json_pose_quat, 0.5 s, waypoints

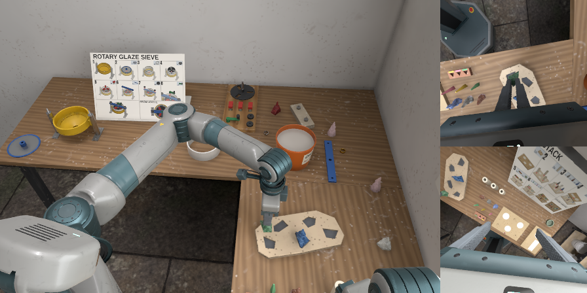R 484 -246 398, 0 0 -100, -8 -100 0, 128. L 575 191 141, 0 1 -100, 52 85 1, 12. Base. Camera 230 -306 1096, 26 64 -72, 91 -41 -3
{"right": {"position": [0.484, -0.246, 0.398], "rotation": [0.002, 0.999, -0.042, -0.001], "gripper": 0.128}, "left": {"position": [0.575, 0.191, 0.141], "rotation": [0.003, -0.272, -0.962, -0.005], "gripper": 0.012}, "base": [0.000, 0.000, 0.000]}

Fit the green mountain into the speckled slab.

{"right": {"position": [0.484, -0.245, 0.398]}, "left": {"position": [0.579, 0.172, 0.083], "rotation": [0.000, -0.320, -0.947, -0.002], "gripper": 0.009}}
